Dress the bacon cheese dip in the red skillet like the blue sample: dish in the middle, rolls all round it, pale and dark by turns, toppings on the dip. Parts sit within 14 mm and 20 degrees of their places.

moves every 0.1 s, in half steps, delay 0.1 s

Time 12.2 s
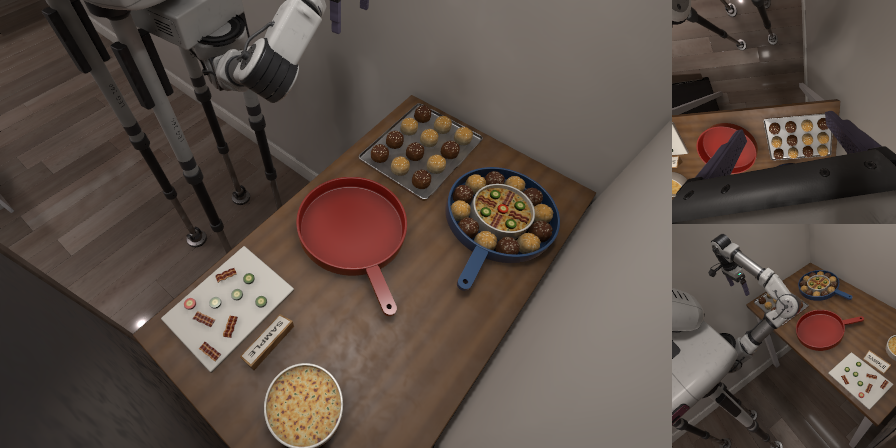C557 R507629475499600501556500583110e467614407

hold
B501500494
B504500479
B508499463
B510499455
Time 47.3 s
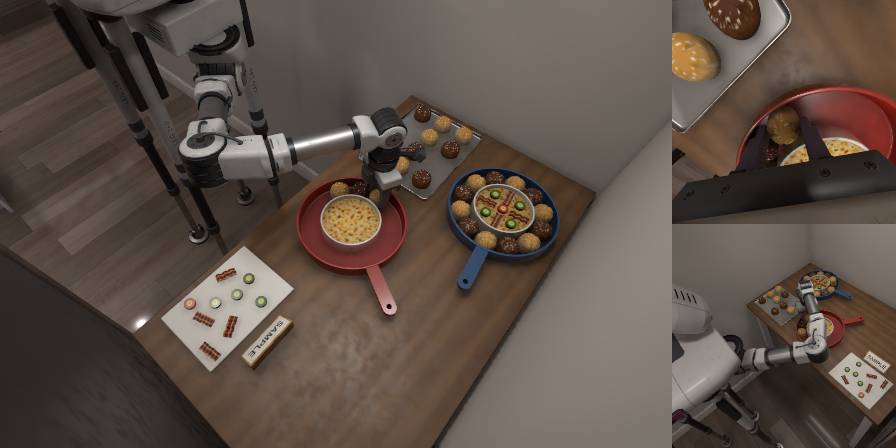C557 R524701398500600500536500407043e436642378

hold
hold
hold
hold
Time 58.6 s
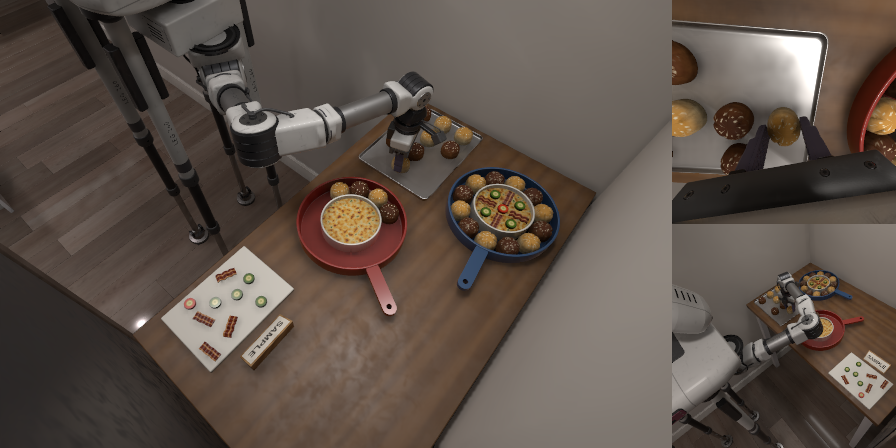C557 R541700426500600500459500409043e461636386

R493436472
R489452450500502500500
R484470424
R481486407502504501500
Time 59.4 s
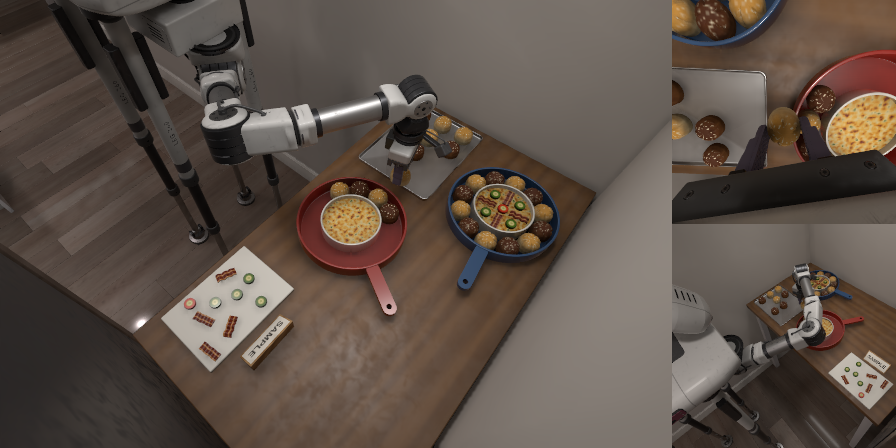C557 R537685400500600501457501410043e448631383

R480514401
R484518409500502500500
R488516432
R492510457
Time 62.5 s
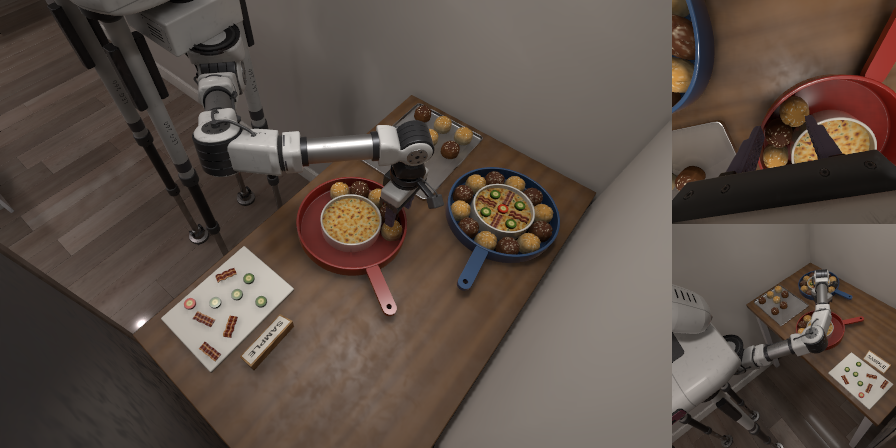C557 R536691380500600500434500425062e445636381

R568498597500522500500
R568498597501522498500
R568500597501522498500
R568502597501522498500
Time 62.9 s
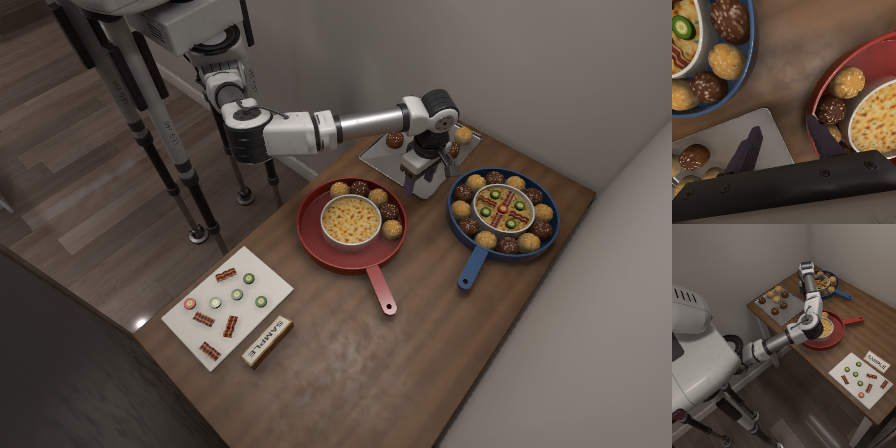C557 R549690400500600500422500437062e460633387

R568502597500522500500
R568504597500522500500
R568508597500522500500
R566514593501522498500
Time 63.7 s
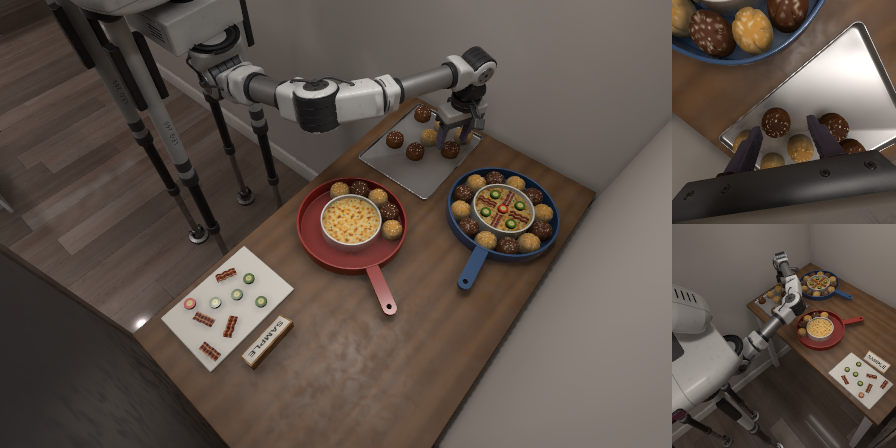C557 R577694439499600500407500464062e492635409

hold
R500498500500500497500
R500498500
hold
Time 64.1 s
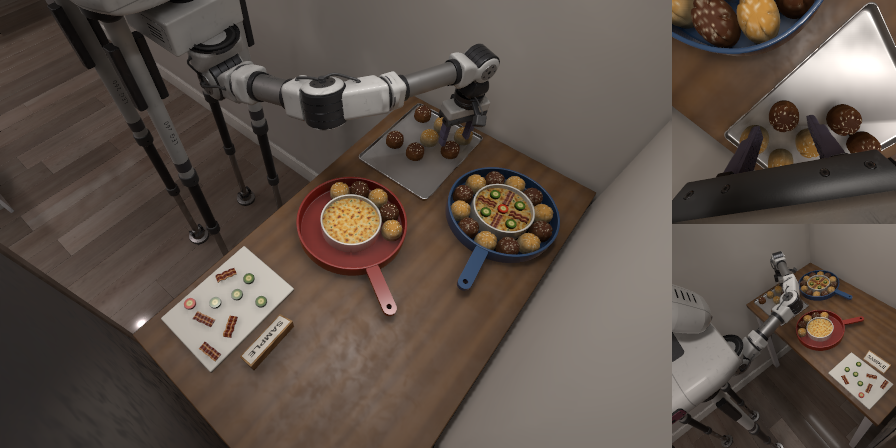C557 R578694440500600500406500465062e493635410

hold
R500508500
R500516500
R500530500
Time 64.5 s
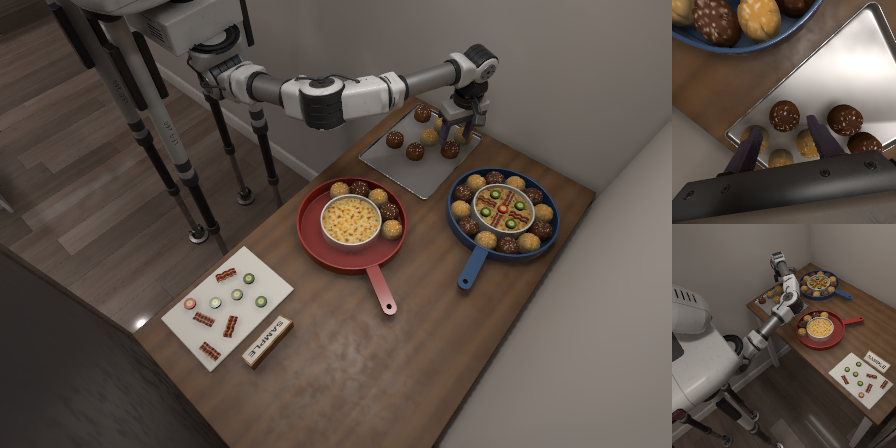C557 R578695441500600500406500465062e493635410

R500538500
R500534500
R500522500
R500510500
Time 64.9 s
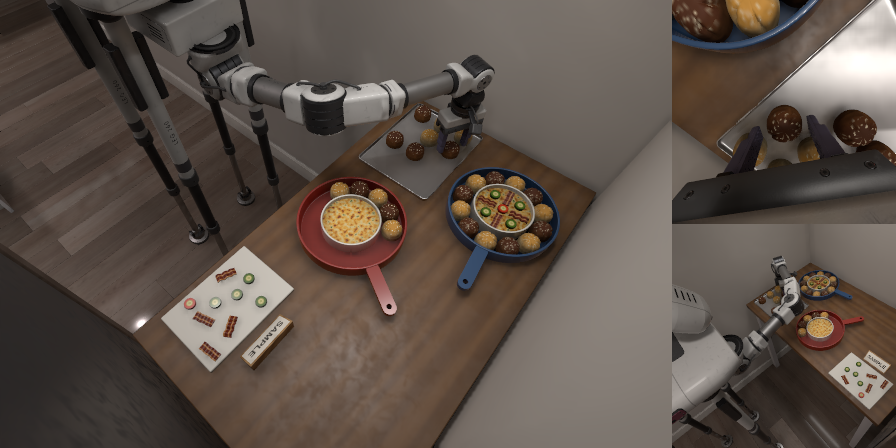C557 R578702441500600500406500465062e493638409

hold
hold
R500500500502500501480
hold
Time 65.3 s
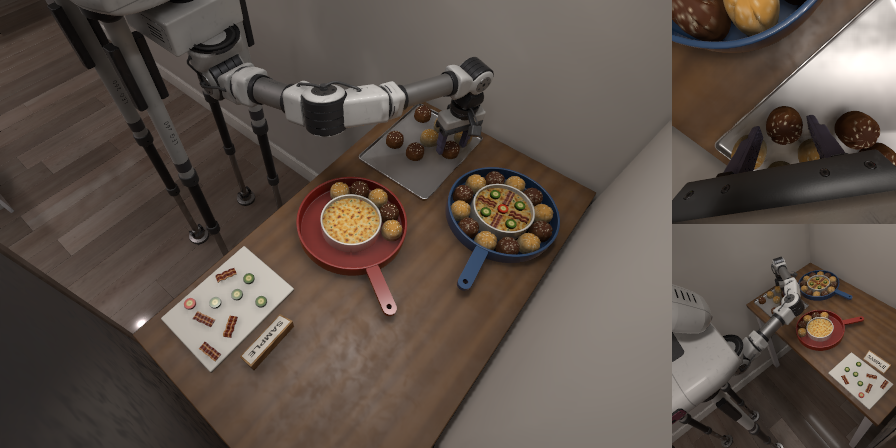C557 R578702441500600500406500465062e493639409

hold
hold
hold
hold
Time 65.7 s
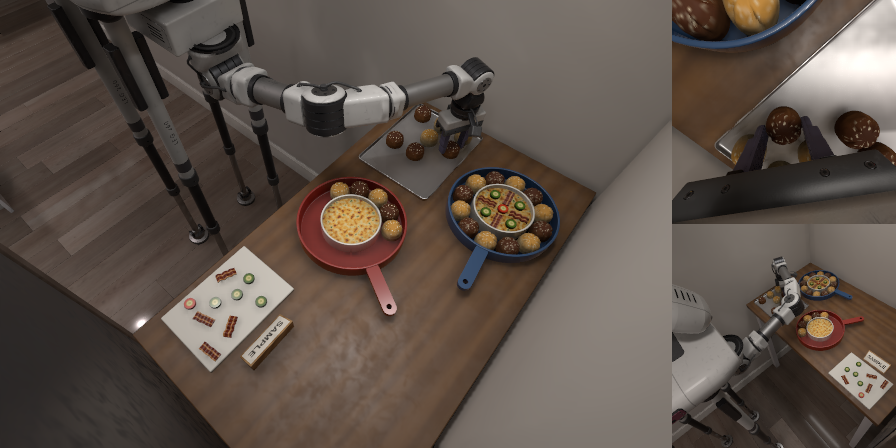C557 R578702441500600501406500465046e493639409

hold
hold
R500484500
R498466499
R498442496
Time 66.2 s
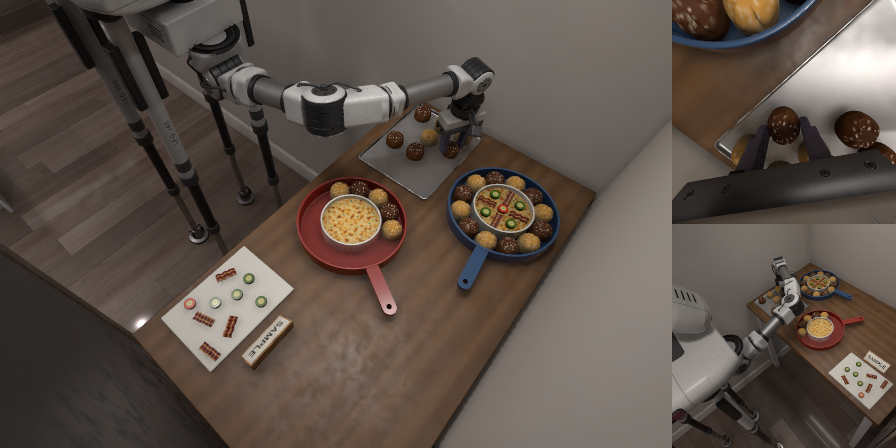C557 R578700441500600501406500465043e493638409

R493430490498498499500
R480436470500496500500
R463454448500494500500
R451474425500494500500
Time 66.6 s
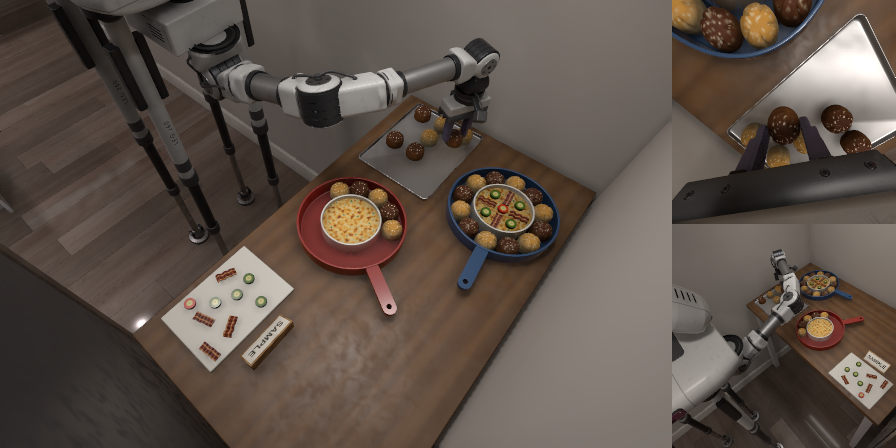C557 R575688436500600500407500463043e488631406

R442490413499492502500
R438498408499492502500
R438500408500492500500
R437500407500494500500e429506451
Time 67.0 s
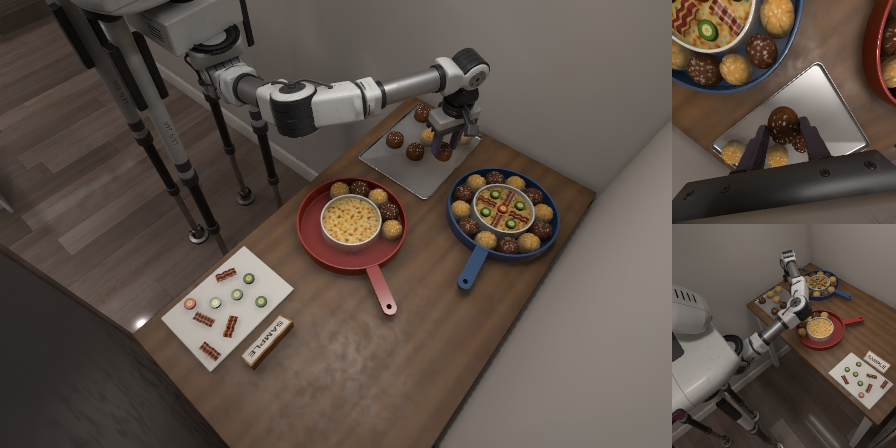C557 R565685421500600500409500459043e477630398

R437500407500494503500
R438500408500492503500
R437502407500492500500
R437502407500492500500
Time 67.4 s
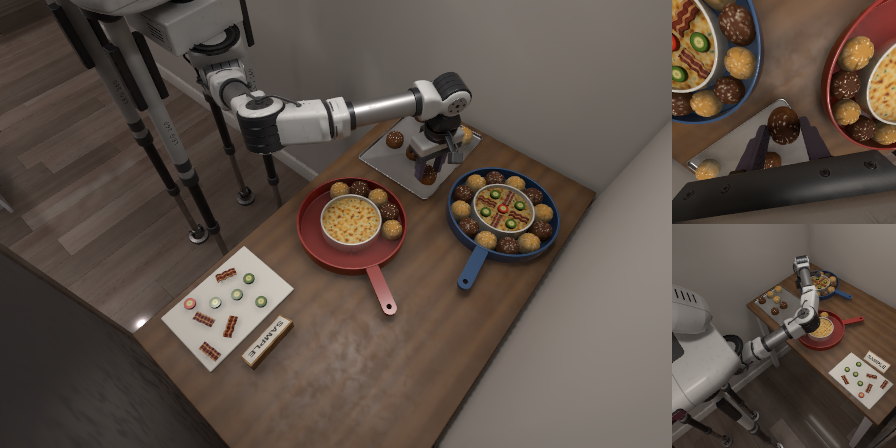C557 R552685402500600500411500454043e463631389

R437502407499494502500
R438506408499494502500
R438510408500492500500
R439514411500492500500
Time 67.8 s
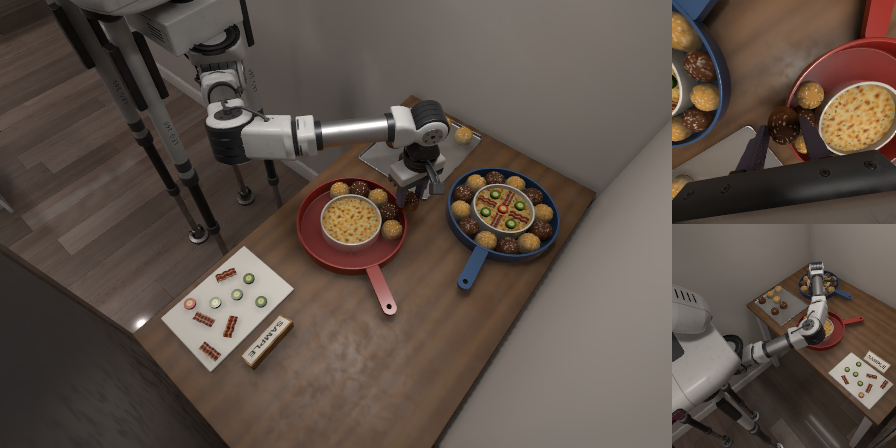C557 R539686382500600500414500450043e449632383

R444514417500494500500
R457512437499496502500
R472508457
R487504481
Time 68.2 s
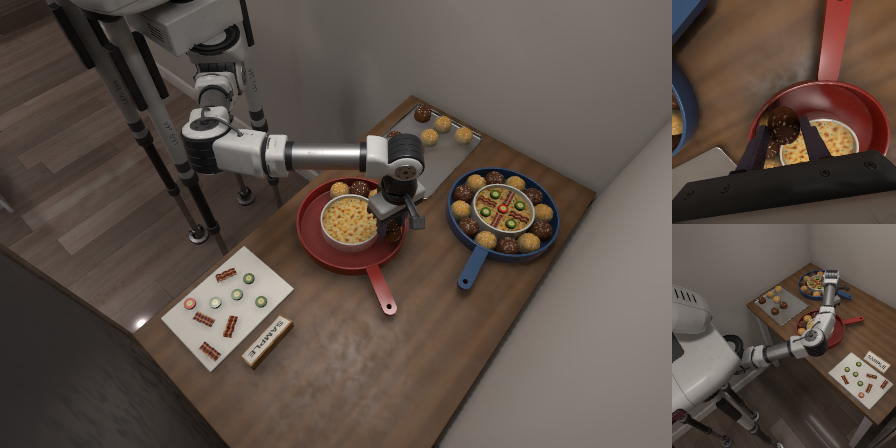C557 R528689366500600500416500446043e439634380

hold
hold
hold
hold
R500512500500498500500
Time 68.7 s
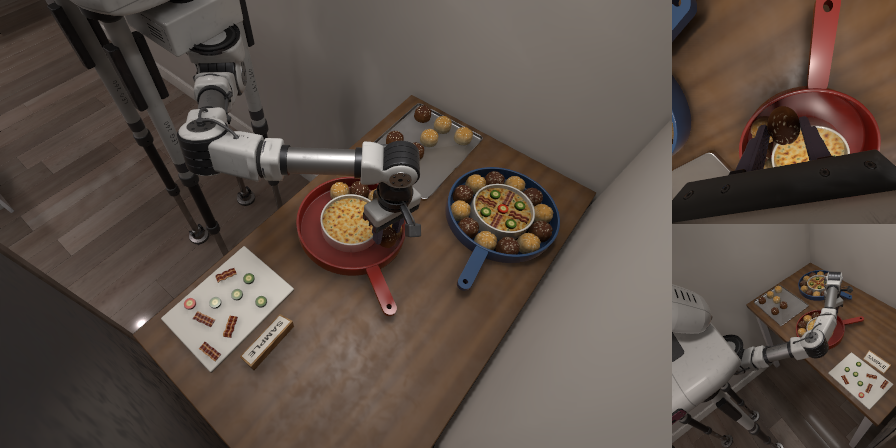C557 R526689363499600500416500445043e438635380

R500526500
R498542499
R498550499501502498500
R501542498501514498500
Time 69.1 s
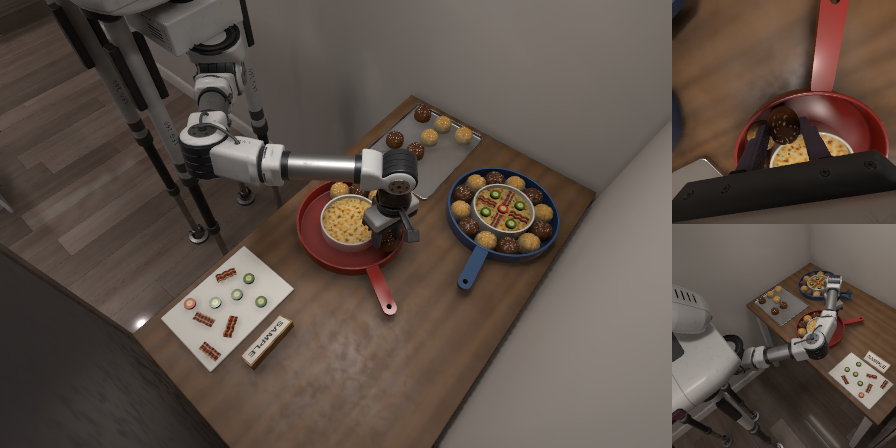C557 R526696363499600500417500445043e437637379

R501528498500526500500
R502516501498528499500
R499512502500522500509
hold
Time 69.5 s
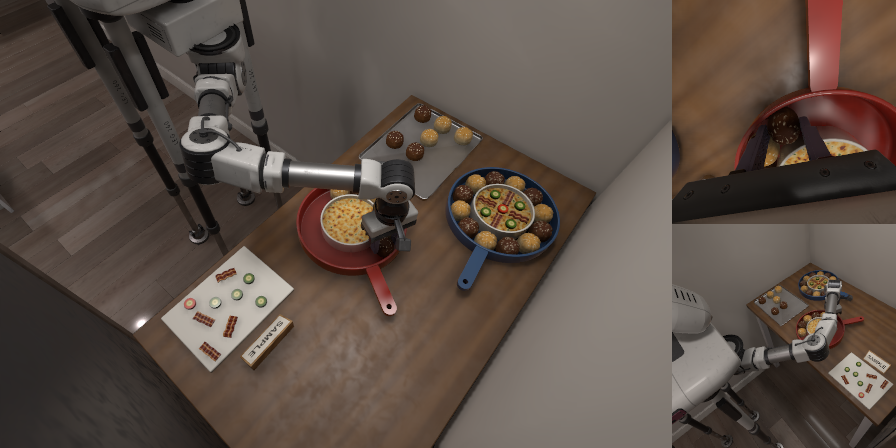C557 R526701363500600500409500459043e437639379

R500502500500504500500
hold
R500500500
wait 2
R500484500
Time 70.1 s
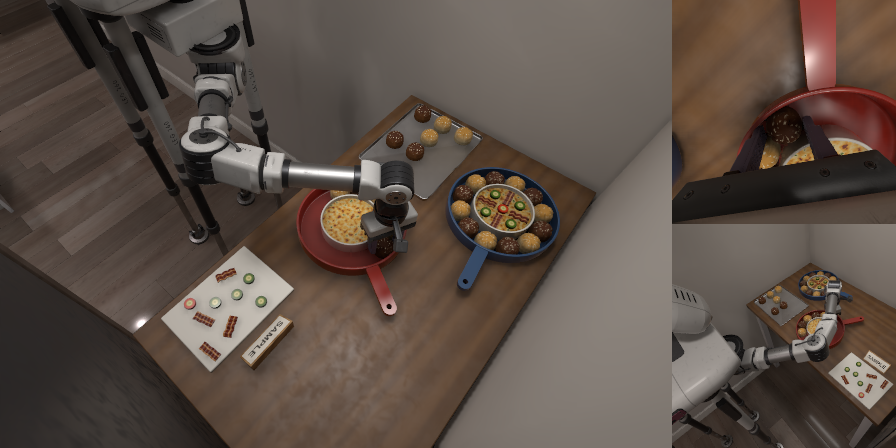C557 R526702363500600500408500462052e437640379

R502468501500500500510
R507452510
R517450525500502500500
R535460548500506500500
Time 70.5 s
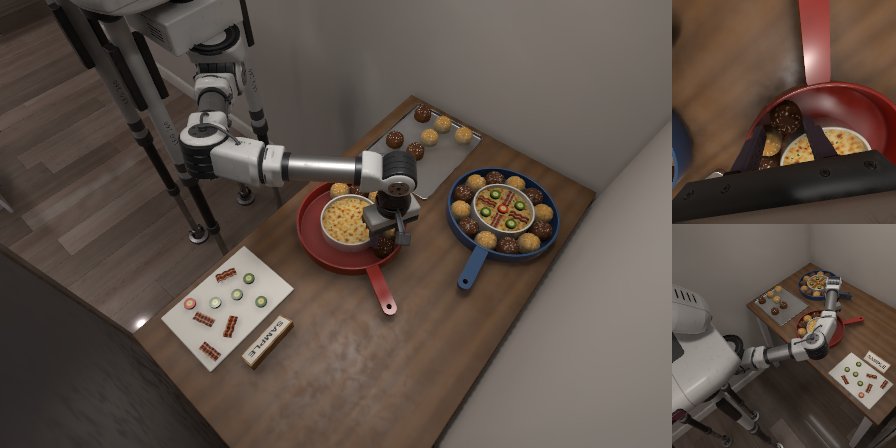C557 R527695364500600500407500462052e437637379

R550476571500508500500
R561488586500508500500
R564496592500508500500
R566500593500508500500
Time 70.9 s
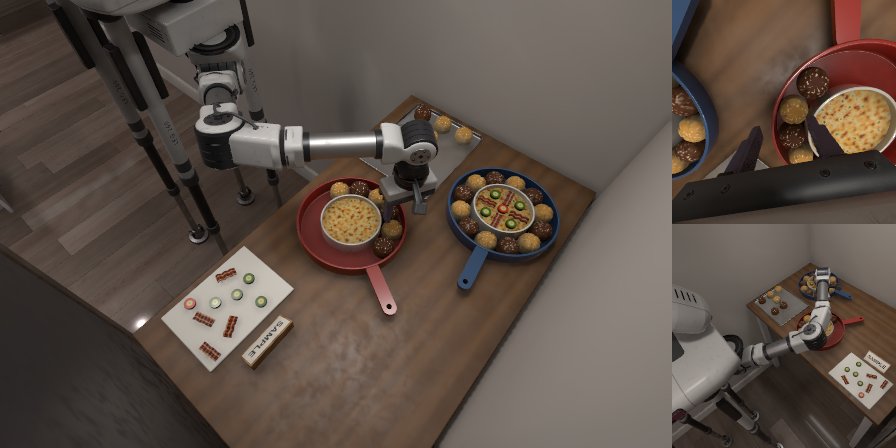C557 R537690379500600500406500467062e445633382

R566500593501508498500
R564500592501508498500e567504524
R564500592500508500500
R564500592500508500500
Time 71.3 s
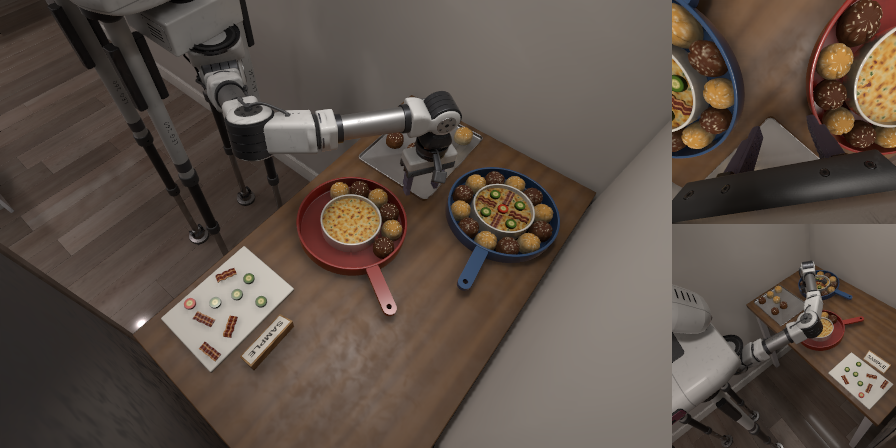C557 R551690398500600500404500473062e459632386

R563500593500508500500
R564500592501508498500
R566500593501508498500
R564500592501508498500
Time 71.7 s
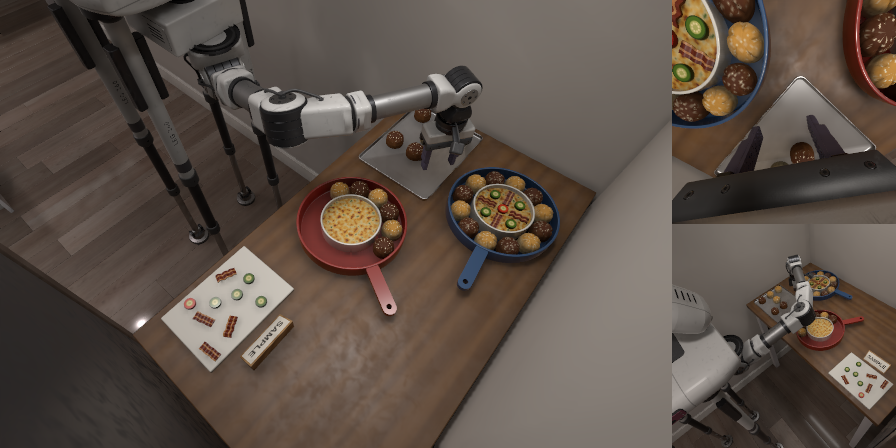C557 R564690418500600500402500478062e474632395

R564502592500508500500
R564506592500508500500
R564510592500508500500
R562512588501508498500
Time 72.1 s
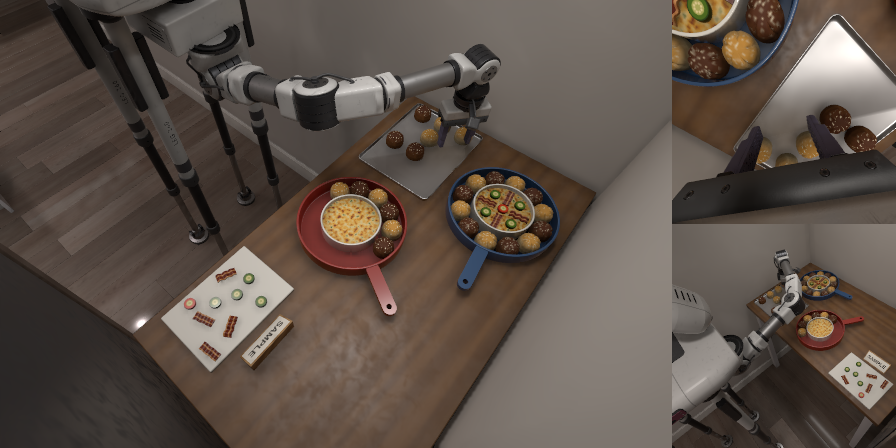C557 R577691437499600500401499484062e490633408

R559514582501508498500
R544514565501506498500
R529510541498504499500
R514504518
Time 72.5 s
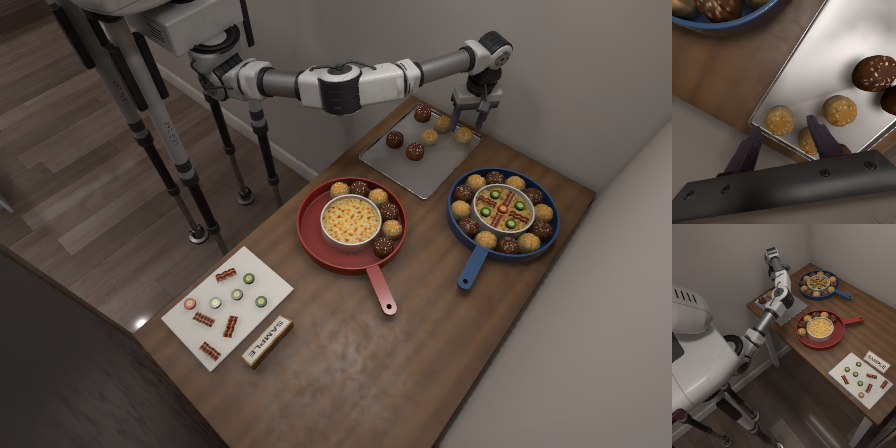C557 R588694452499600500401499489062e502637422

hold
R500500500
hold
hold
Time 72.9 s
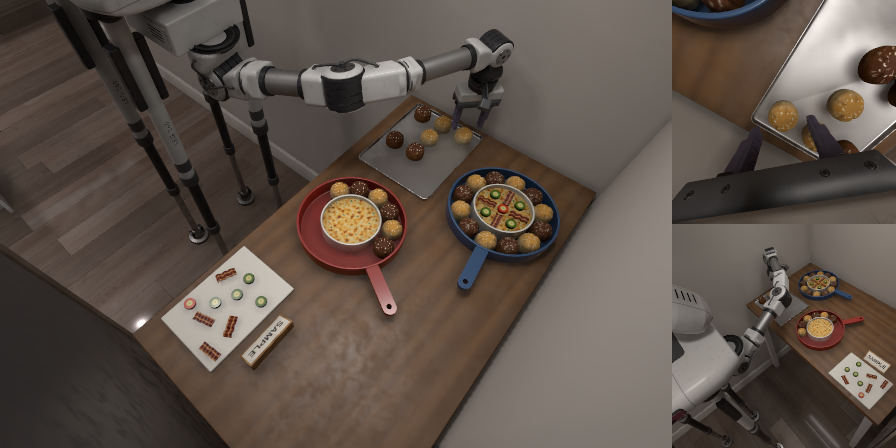C557 R589694454500600500401500490062e503637425

R501506498
R501516498
R501530498
R500536500
R500532500
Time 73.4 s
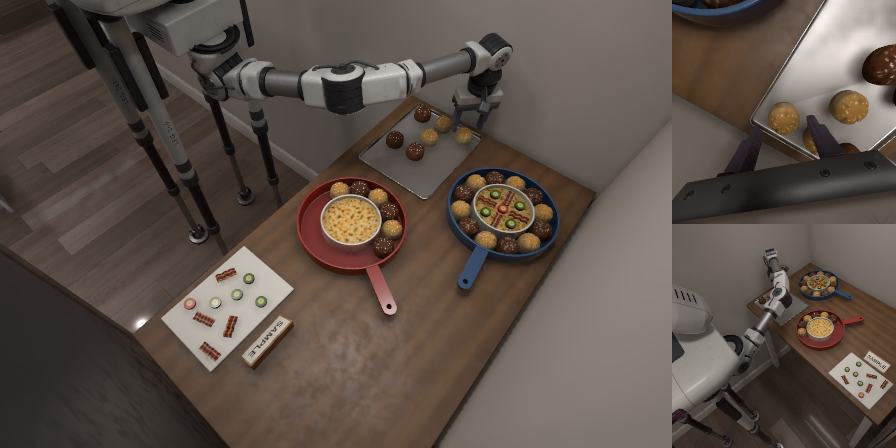C557 R589697453500600500401500490062e504639425

R500522500501500498500
R500512500
hold
hold
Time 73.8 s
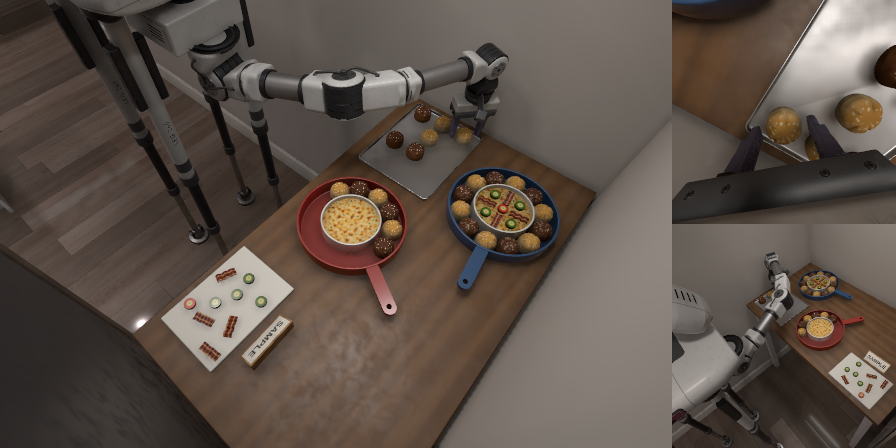C557 R589702453500600500401500490062e503641423

R500500500500500500481
hold
hold
hold
hold
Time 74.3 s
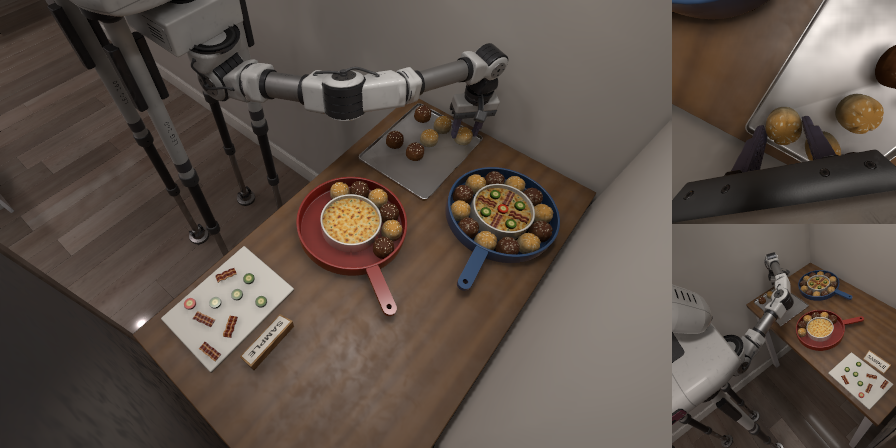C557 R589702453500600500401500490047e503641423

hold
hold
hold
R500482500
R500464500
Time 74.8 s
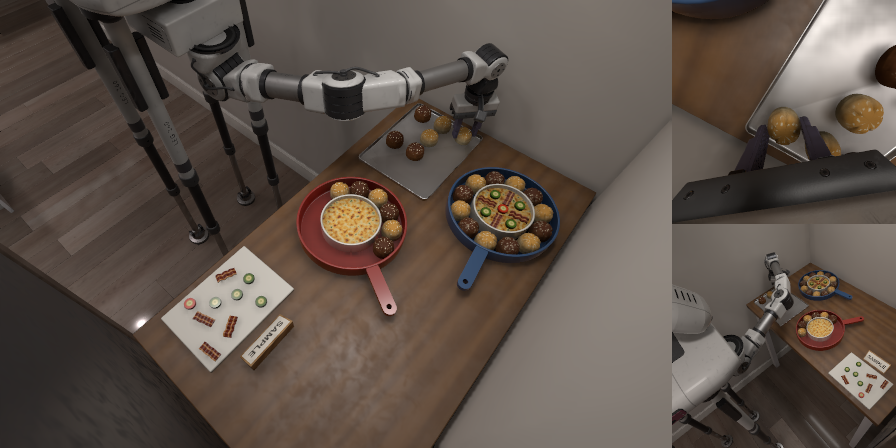C557 R589702453500600500401500490043e503641423

R498440496
R491428489
R473434466
R455456443
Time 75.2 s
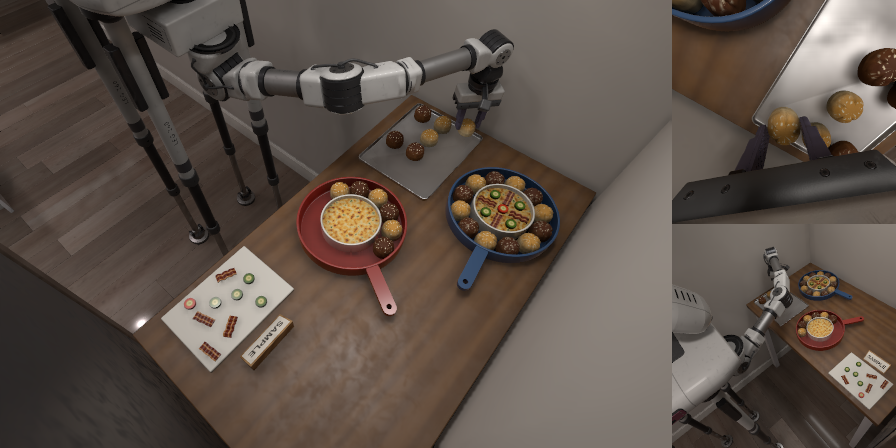C557 R589691452501600500401501490043e502636424

R442478420
R433492412500502503500
R428500408
R428502408
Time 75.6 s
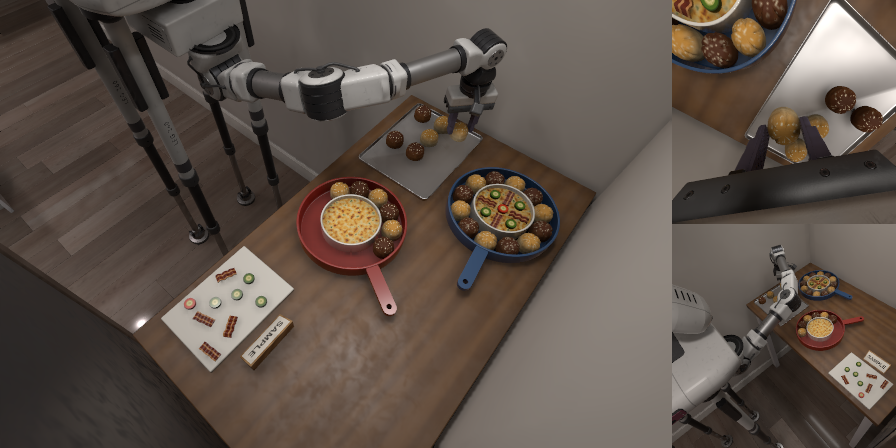C557 R577685438500600500400500490043e491631410

R430500407
R430500407
R428500408500502500500e421502445
R430502409
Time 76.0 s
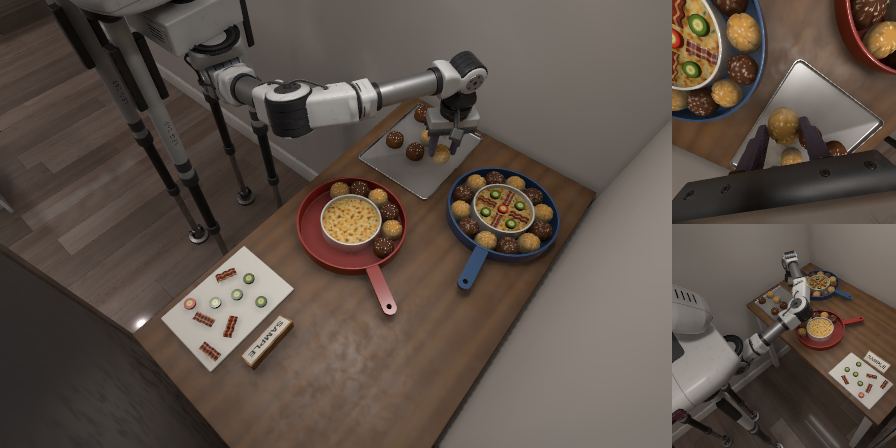C557 R563685418500600500400500491043e475629396

R430502407
R430500407499500502500
R428500408
R430500409
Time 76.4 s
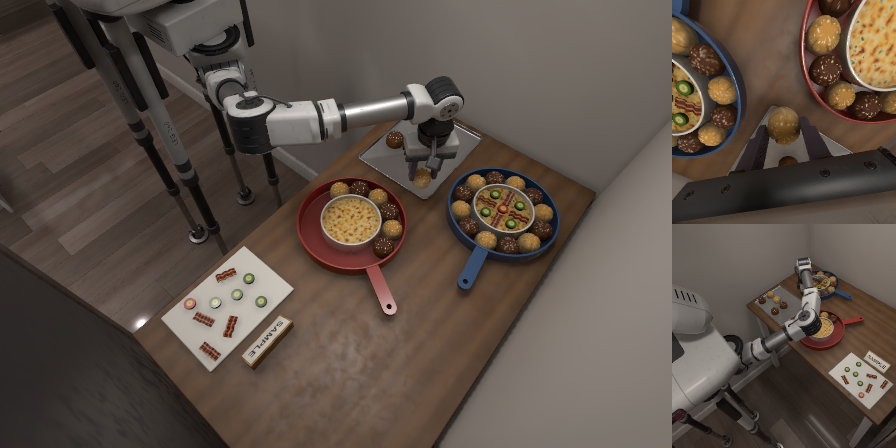C557 R548685399501600501400501492043e458629387

R431502408500502500500
R430502407
R430506407
R430510409
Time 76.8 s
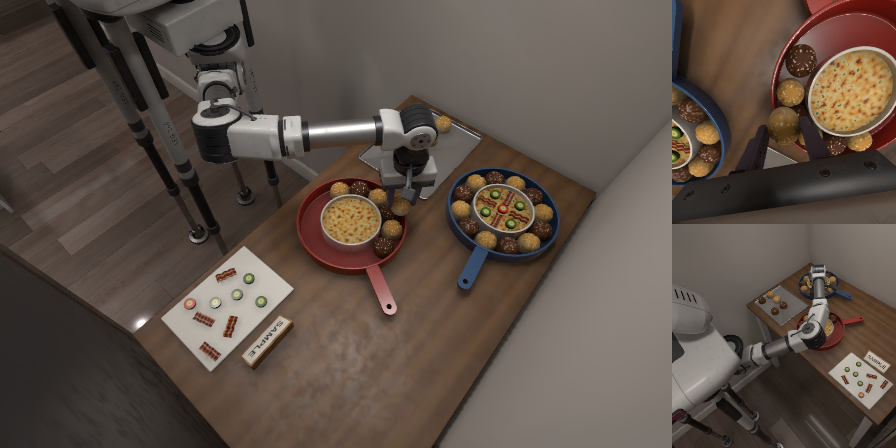C557 R534686380501600500400501492043e443630382

R432514410499502502500
R435516416
R451514435
R469510458
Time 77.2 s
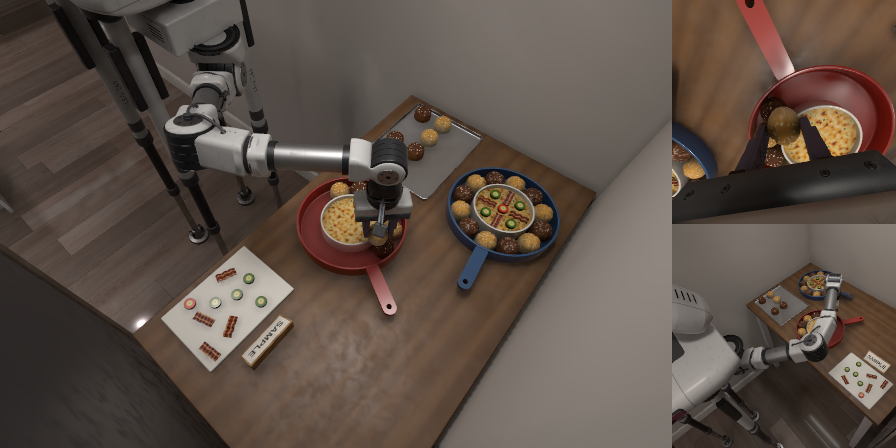C557 R520688361500600500400500493043e431632380

R485504479
R495502494
hold
hold
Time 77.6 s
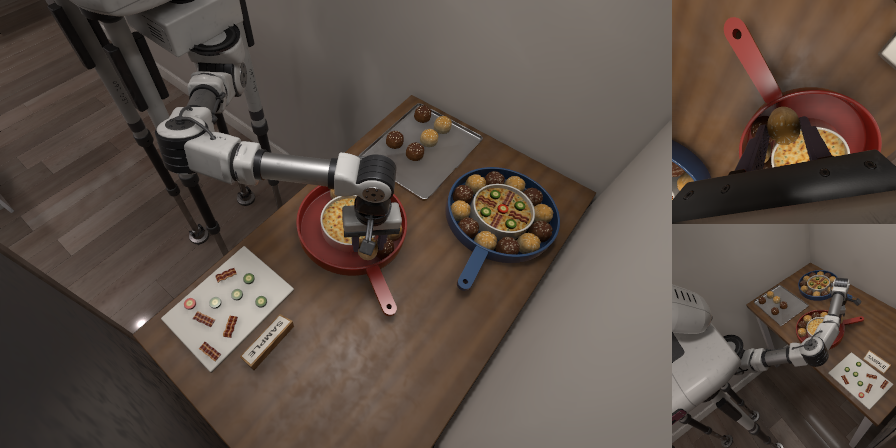C557 R515690356500600500400500493043e428633380

hold
R500510503
R500524503
R499540502
R498546499500502500500
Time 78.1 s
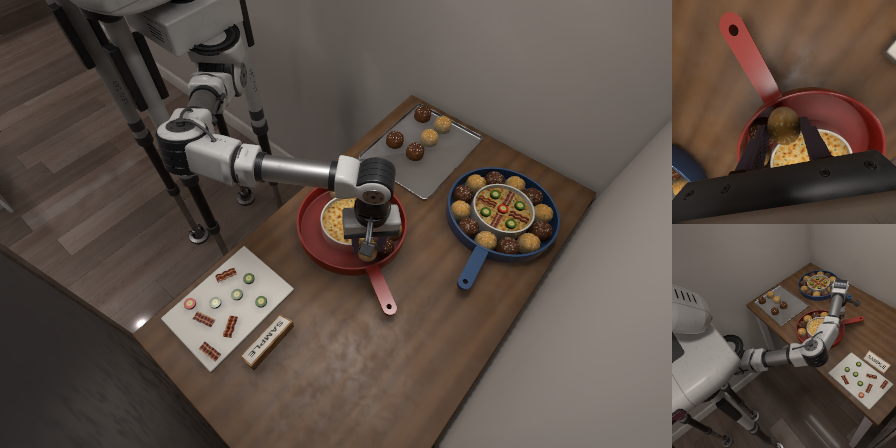C557 R515693356500600500400500493043e428634379

R498540499500514500500
R500528500500526500500
R500516500500528500500
R500512500500522500508
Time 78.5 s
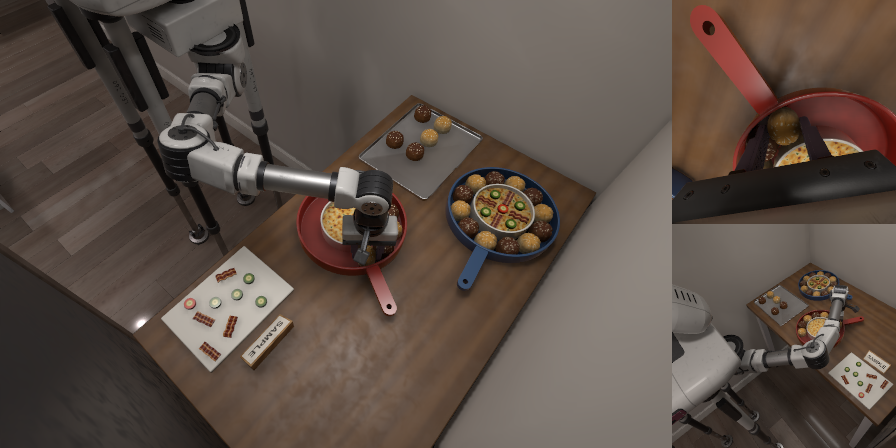C557 R515700356500600500400500505043e428637378

hold
hold
hold
hold
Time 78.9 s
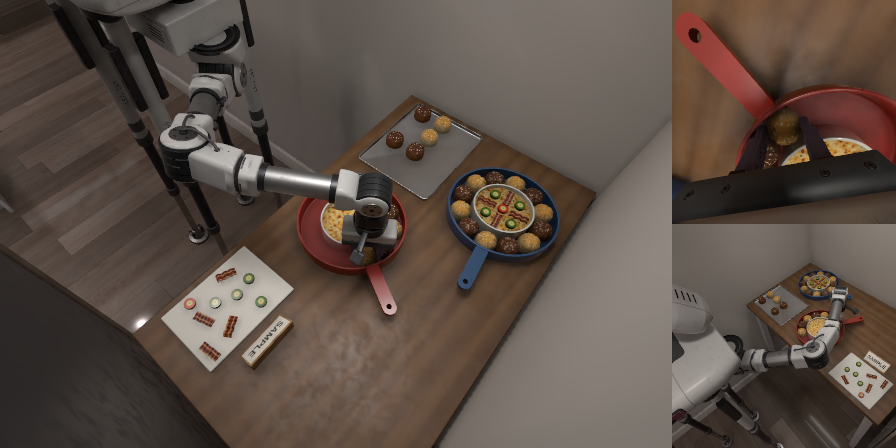C557 R515702356500600500401500512049e428638378

hold
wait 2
R500484500
R502466501500500500511
R505452514500502500500
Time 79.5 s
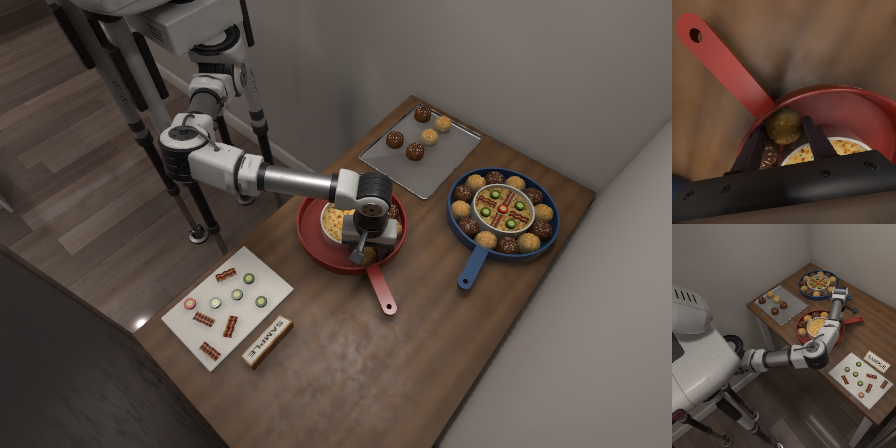C557 R515699356500600500401500512051e428636379

R515452531
R528462560500502500500e518480506
R541478587500504500500e524486505
R546490600500506500500
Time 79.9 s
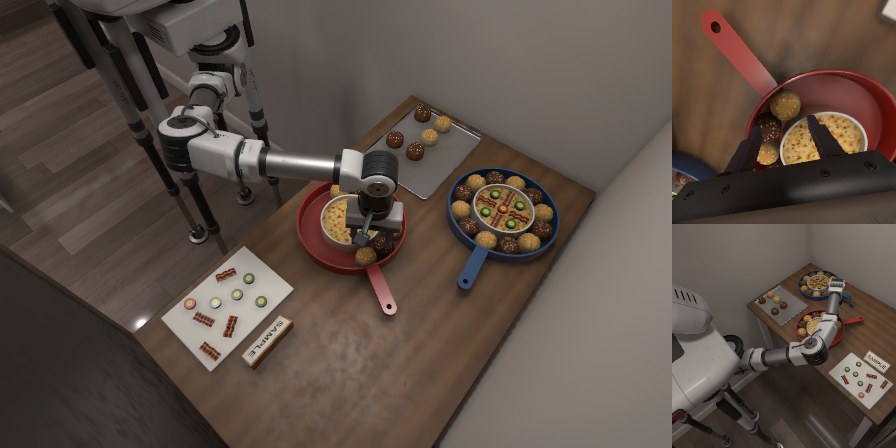C557 R518691362500600500401500513062e429632380

R548496604
R548500607503504500500
R548502607503504500500
R548500607500504500500
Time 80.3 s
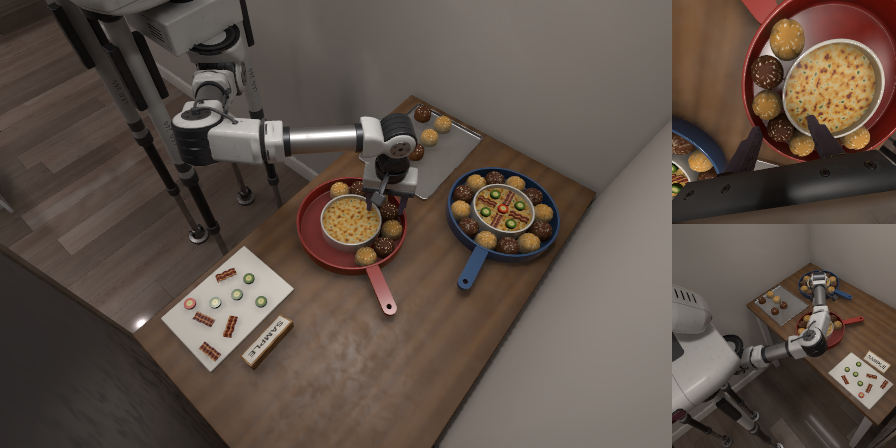C557 R529690386500600500401500517062e440629382

R549500605500504500500
R549502605501504498500
R548504604501506498500e568514515
R548504607e574532514
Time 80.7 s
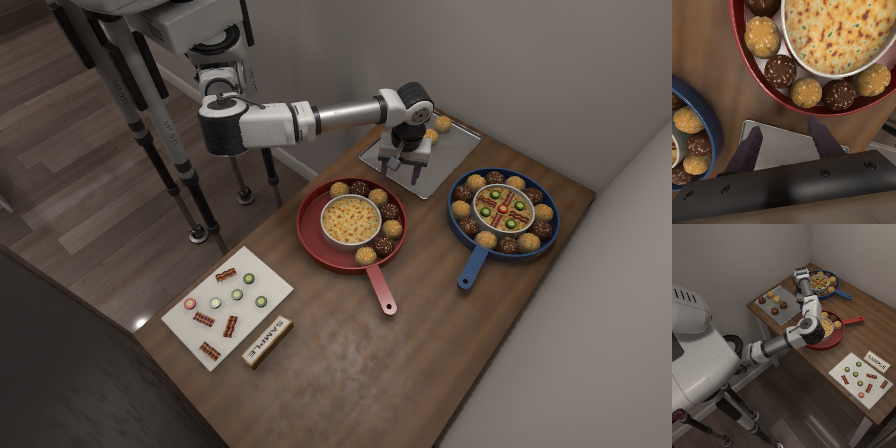C557 R539690408500600500402500520062e453628386

R548508607500504500500
R546514603500504500500
R544516596500504500500
R535514575
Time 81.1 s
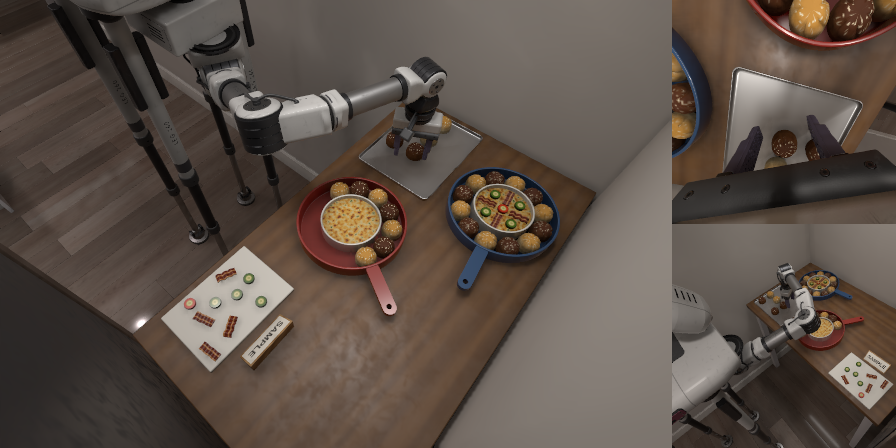C557 R547692428500600500403500523062e465631390

R525510548501502498500
R512504521
R502500507
hold
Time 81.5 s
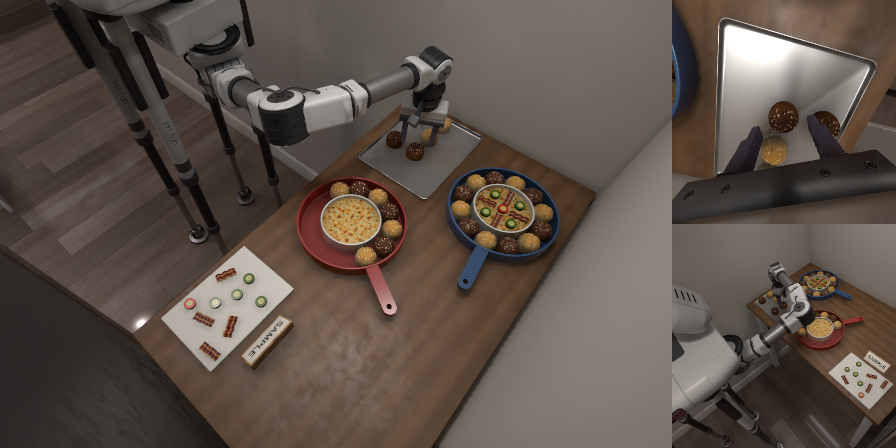C557 R553694439500600500403500524062e474631395

hold
hold
R500508500
R502516501
R502530501
